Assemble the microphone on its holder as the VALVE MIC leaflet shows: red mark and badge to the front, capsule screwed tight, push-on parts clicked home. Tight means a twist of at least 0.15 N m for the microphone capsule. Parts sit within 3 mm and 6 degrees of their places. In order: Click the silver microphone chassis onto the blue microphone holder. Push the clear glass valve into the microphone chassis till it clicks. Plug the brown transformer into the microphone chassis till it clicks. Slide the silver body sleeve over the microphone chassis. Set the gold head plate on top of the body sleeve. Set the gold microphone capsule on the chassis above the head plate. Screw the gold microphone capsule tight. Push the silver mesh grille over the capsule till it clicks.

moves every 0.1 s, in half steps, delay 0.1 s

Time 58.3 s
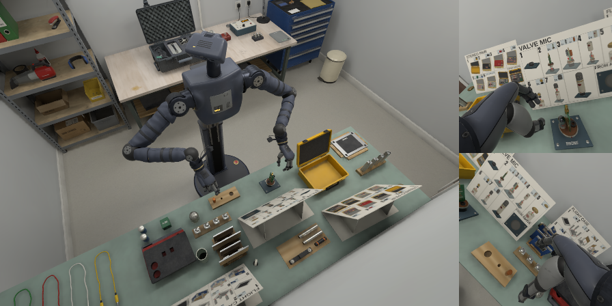C555 R468778392500600501565500424096t515488623i523605624m506606625r489540576l479538578e371734420 L572795430481592466435514574030t515476624i523431625m506431625r490460566l479461560e591753541

Rr500500498l500501493
R500504500t500504501i500493501m500496500r500500497l501500497 L502498501
R500526500502498496500t500512501i500485501m500488500l500500498 L514486502503504497500
R499552497505496493500t500511501i500486501m500488500 L533474503506508496500
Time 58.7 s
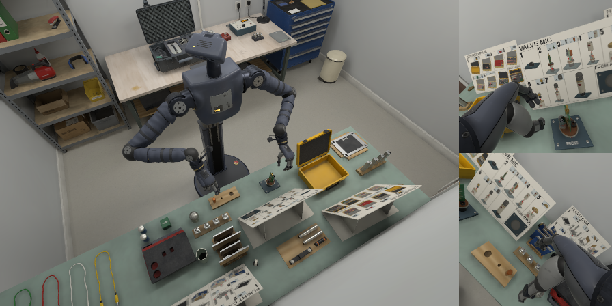C555 R468780392501600501566500425092t515492624i524598626m506602625r490540567l479539560e371735420 L573794430482593467436514575030t515476624i523431625m506431625r490460566l479461560e592751541

R500574496508494490500t500513500i500489500m500488500 L554462505511512494500
R500590494511492489500t500512500i500489500m500488500 L570456507515516491500
R500596494511492489500t500513500i500489500m500488500 L583464508515518489500
R500594496509492489500t500513500i500489500m500488500 L591480509515520489500
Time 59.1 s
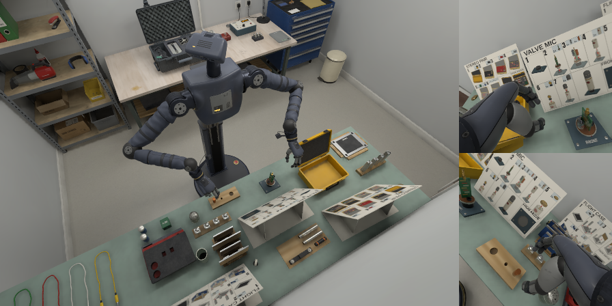C555 R468799391508599509570501428061t515508624i524582626m506586625r490540566l479539560e370738424 L588786432485596478445510583030t515476624i523431625m506431625r490460566l479461560e601737541

R499580497509494489500t500511500i500488500m500488500 L593488510516522487500
R501562498508496492500t500510500i500495500m500488500 L593492510517522485500
R501534498504498495500t500509500i500494500m500495500 L593496510515524485500
R501510498t500502500m500495500 L591498509515524485500
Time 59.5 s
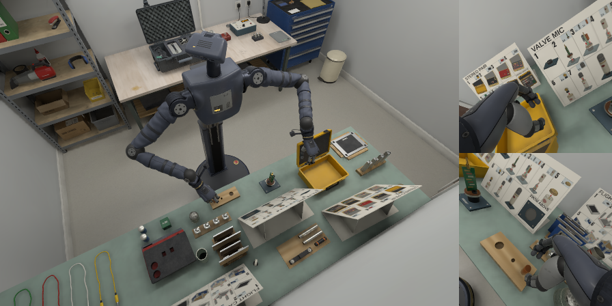C555 R469812391514598515572500431036t515521624i524573626m506572625r490540566l479539560e371742426 L609784434492599493461504592030t515476624i523431625m506431625r490460566l479461560e605728541

Rt500503500 L576498510512518486500
Rt500502499i500497499m500497499 L555498508507514488500
Rt501511497i499494498m500494498r500500498l500501498 L529498503505508493500
Rt500502500i500498500m500499500r500501500l501500500 L508498501
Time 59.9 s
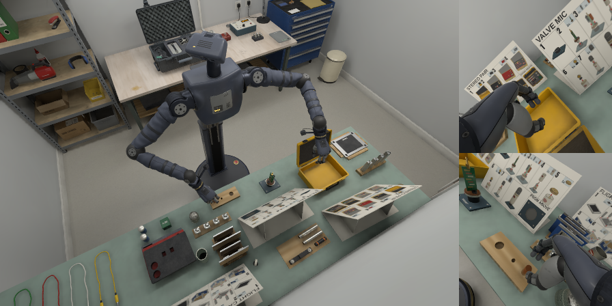C555 R469812391514598515572500431027t515526623i524568625m506568624r490540566l479539559e371742426 L622784436500600500472500596030t515476624i523431625m506431625r490460566l479461560e606727539

Rt500506500i500497500m500497500r500501498l500500499
Rt499495502i500503501m500503501r500500501l500500501
Rl500500501
hold
R500504500t500498500
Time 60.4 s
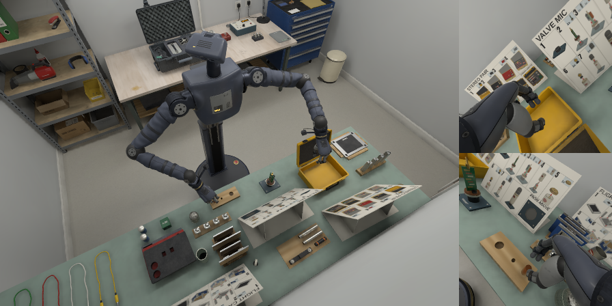C555 R469812391514598515572500431028t515525625i523568625m506569625r490540566l479539559e371742426 L622784436500600500472500596030t515476624i523431625m506431625r490460566l479461560e606727539

R500522500
R499542502500498500500
R499546502
R500538500
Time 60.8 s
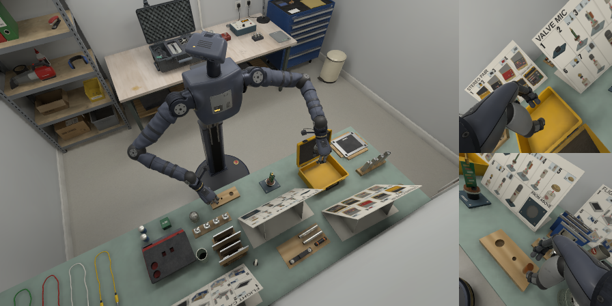C555 R469819391514598515573500432030t515524624i523569625m506569625r490540566l479539560e373746427 L622784436500600500472500596030t515476624i523431625m506431625r490460566l479461560e606727539

R498522499
L500500500
hold
hold
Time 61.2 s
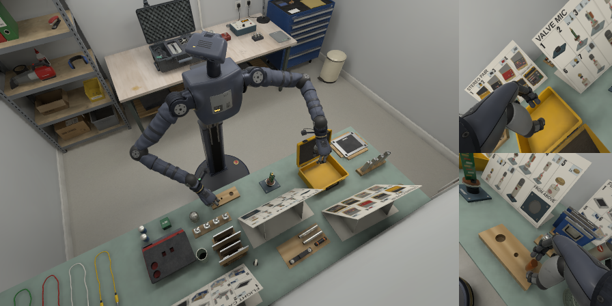C555 R468822391514598515573500432030t515524624i523569625m506569625r490540566l479539560e374747427 L622784436500600500471500596030t515476624i523431625m506431625r490460566l479461560e606727539

R499498502
R500498504501502498500
hold
hold
R500500500
